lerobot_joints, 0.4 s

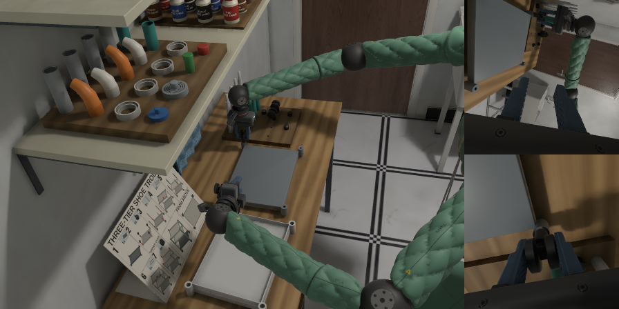R joints 68 25 -76 61 70 -84 123, 980 -187 82, 0 0 -100, 100 2 0, 35. L joints 50 52 -54 85 -42 63 8, 846 271 251, 5 -96 -28, 1 -28 96, 35. Torso joints 779. Base. Camera 446 1259 1298, 29 -70 -65, -95 -30 -10
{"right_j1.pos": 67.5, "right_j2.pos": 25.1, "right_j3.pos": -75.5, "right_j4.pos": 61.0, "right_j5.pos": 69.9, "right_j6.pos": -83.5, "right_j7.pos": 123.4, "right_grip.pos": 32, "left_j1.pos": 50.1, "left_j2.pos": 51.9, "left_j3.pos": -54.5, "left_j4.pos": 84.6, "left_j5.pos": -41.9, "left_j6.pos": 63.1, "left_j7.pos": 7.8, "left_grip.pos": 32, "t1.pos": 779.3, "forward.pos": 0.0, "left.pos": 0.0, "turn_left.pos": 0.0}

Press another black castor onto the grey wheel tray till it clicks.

{"right_j1.pos": 67.4, "right_j2.pos": 25.0, "right_j3.pos": -75.6, "right_j4.pos": 60.9, "right_j5.pos": 69.8, "right_j6.pos": -83.5, "right_j7.pos": 123.4, "right_grip.pos": 44, "left_j1.pos": 50.1, "left_j2.pos": 51.9, "left_j3.pos": -54.5, "left_j4.pos": 84.6, "left_j5.pos": -41.9, "left_j6.pos": 63.1, "left_j7.pos": 7.8, "left_grip.pos": 32, "t1.pos": 779.5, "forward.pos": -0.1, "left.pos": 0.0, "turn_left.pos": 0.0}
